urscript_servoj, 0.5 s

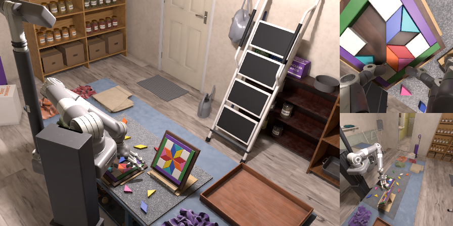R joints -62 86 -49 138 103 67 -31, 349 -14 63, 2 -6 -100, 33 -94 7, 44, tips 0 -36 158, 30 121 160, 0 32 160, -30 121 160. Torso joints 982. Base. Camera -903 -674 1435, 79 25 -57, 34 -94 6
servoj([-1.0834, 1.4967, -0.8503, 2.4144, 1.8028, 1.1620, -0.5414])
rq_move(181)
set_thumb([0.000, -0.036, 0.158])
set_index([0.030, 0.121, 0.160])
set_middle([0.000, 0.032, 0.160])
set_ring([-0.030, 0.121, 0.160])
set_torso([0.982])
set_base([0.000, 0.000, 0.0000])

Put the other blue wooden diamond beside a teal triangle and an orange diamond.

servoj([-0.8107, 1.6019, -0.8838, 2.5165, 1.8211, 1.3813, -0.9875])
rq_move(178)
set_thumb([0.000, -0.037, 0.158])
set_index([0.030, 0.124, 0.157])
set_middle([0.000, 0.033, 0.160])
set_ring([-0.030, 0.124, 0.157])
set_base([0.000, 0.000, 0.0004])
